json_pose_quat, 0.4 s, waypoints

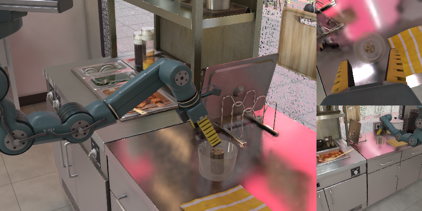R 477 338 141, 36 26 -90, 57 -82 0, 92. Base. Camera 621 -762 753, -24 88 -42, 97 25 -1
{"arm": {"position": [0.477, 0.338, 0.141], "rotation": [0.070, -0.929, -0.292, -0.218], "gripper": 0.092}, "base": [0.000, 0.000, 0.000]}

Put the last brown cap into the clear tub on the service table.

{"arm": {"position": [0.454, 0.323, 0.163], "rotation": [0.069, -0.929, -0.294, -0.214]}}
